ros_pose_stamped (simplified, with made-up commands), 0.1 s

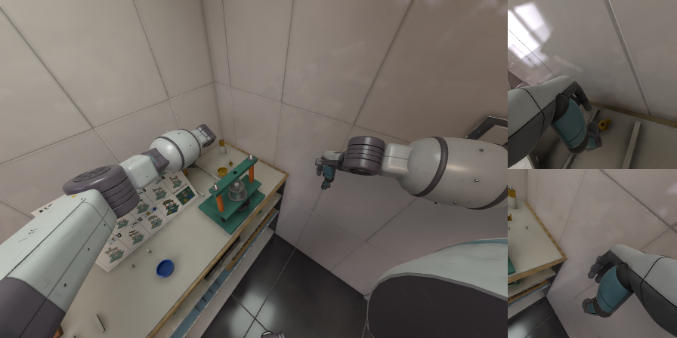R 476 -398 1033, 0 0 -100, 91 -42 0, 48, tips 21 23 153, 34 92 154, 10 92 155. L 841 179 885, 0 17 -99, -6 -98 -17, 16, tips 24 -32 133, 26 -83 135, 9 -54 93. Base. Head -15 46. Camera 120 -20 1539, 67 -18 -72, -26 -97 0
right_pose: {position: {x: 0.4757, y: -0.3985, z: 1.0332}, orientation: {x: 0.843, y: 0.538, z: 0.001, w: 0.001}}
right_gripper: {position: 0.0483}
right_thumb: {thumb_x: 0.0210, thumb_y: 0.0234, thumb_z: 0.1529}
right_index: {index_x: 0.0337, index_y: 0.0919, index_z: 0.1542}
right_middle: {middle_x: 0.0095, middle_y: 0.0923, middle_z: 0.1545}
left_pose: {position: {x: 0.8409, y: 0.1794, z: 0.8846}, orientation: {x: -0.996, y: 0.029, z: 0.003, w: 0.084}}
left_gripper: {position: 0.0164}
left_thumb: {thumb_x: 0.0244, thumb_y: -0.0321, thumb_z: 0.1330}
left_index: {index_x: 0.0255, index_y: -0.0832, index_z: 0.1350}
left_middle: {middle_x: 0.0087, middle_y: -0.0544, middle_z: 0.0927}
base: {forward: 0.0000, left: 0.0000, turn_left: 0.000}
head: {pan: -0.261, tilt: 0.798}

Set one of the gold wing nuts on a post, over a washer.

right_pose: {position: {x: 0.4760, y: -0.3988, z: 1.0327}, orientation: {x: 0.843, y: 0.538, z: 0.001, w: 0.001}}
right_gripper: {position: 0.0489}
right_thumb: {thumb_x: 0.0211, thumb_y: 0.0232, thumb_z: 0.1529}
left_pose: {position: {x: 0.8443, y: 0.1752, z: 0.8684}, orientation: {x: -0.998, y: -0.004, z: 0.026, w: 0.057}}
left_gripper: {position: 0.0161}
left_thumb: {thumb_x: 0.0243, thumb_y: -0.0322, thumb_z: 0.1332}
left_index: {index_x: 0.0254, index_y: -0.0831, index_z: 0.1352}
left_middle: {middle_x: 0.0087, middle_y: -0.0544, middle_z: 0.0937}
